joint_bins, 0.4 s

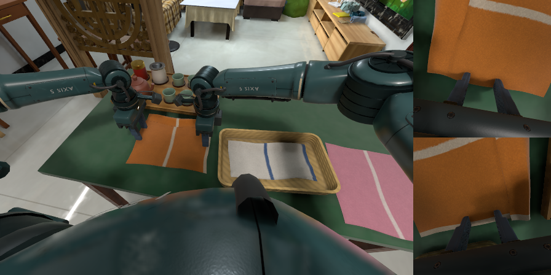R joints 90 -4 -108 74 -84 73 -18, 442 88 14, 0 0 -100, 100 9 0, 43. L joints 77 65 -91 108 -99 80 -41, 422 315 14, 0 0 -100, -99 -10 0, 43. Torso joints 285. Base. Head 12 52. Camera 102 15 456, 60 13 -79, 21 -98 0

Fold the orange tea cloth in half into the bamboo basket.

128 126 128 126 128 129 128 87 128 128 128 127 129 129 128 87 128 128 128 128 128 128
